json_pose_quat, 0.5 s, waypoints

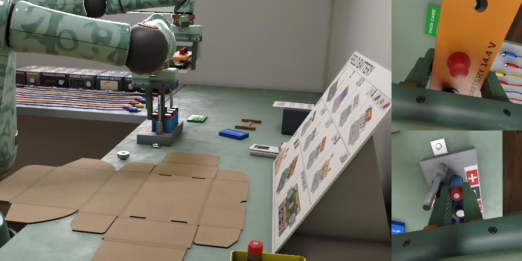R 496 11 69, 1 0 -100, -90 44 -1, 17. L 628 241 165, 0 -1 -100, -90 44 -1, 59. Base. Camera 240 -1140 352, 29 92 -26, 96 -29 3
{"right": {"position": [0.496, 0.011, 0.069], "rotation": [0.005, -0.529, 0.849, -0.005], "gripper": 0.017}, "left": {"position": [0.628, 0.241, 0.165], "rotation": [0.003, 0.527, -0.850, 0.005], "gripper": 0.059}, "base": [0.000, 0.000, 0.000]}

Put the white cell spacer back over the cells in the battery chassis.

{"right": {"position": [0.495, 0.011, 0.068], "rotation": [0.001, -0.529, 0.849, 0.000], "gripper": 0.032}, "left": {"position": [0.629, 0.241, 0.166], "gripper": 0.049}}
